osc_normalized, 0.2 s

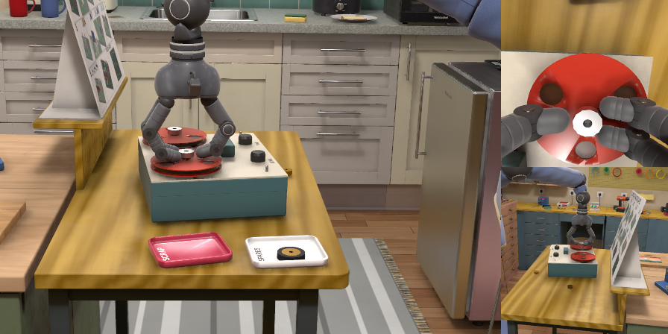R 721 79 100, 0 0 -100, 93 36 0, 26, tips 0 -25 158, 15 24 160, -15 24 160. Base. Camera 355 1443 512, 18 -94 -29, -98 -19 2

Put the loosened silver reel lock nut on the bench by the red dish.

[0.004, -0.003, 0.004, -0.008, -0.008, 0.030, 0.77, 0.000, 0.031, 0.000, 0.000, -0.029, 0.000, 0.000, -0.033, 0.000, 0.000, 0.000, 0.000]
